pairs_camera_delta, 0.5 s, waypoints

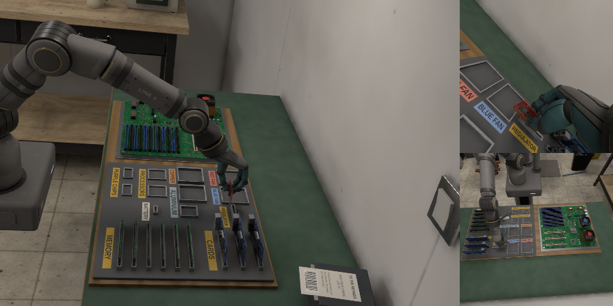R 0 81 1313, -14 86 50, 98 6 17, 4, tips 13 31 104, 20 48 105, 5 47 106. Base. Camera 798, 13 -86 -49

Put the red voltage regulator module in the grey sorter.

position x=+15 y=+28 z=-23 rotation rx=-0.1 ry=+0.2 rz=-0.2 grip=-4 thumb thumb_x=+0 thumb_y=+8 thumb_z=-3 index index_x=-1 index_y=-5 index_z=-1 middle middle_x=+0 middle_y=-5 middle_z=-2 | base forward=+0 left=+0 turn_left=+0.0
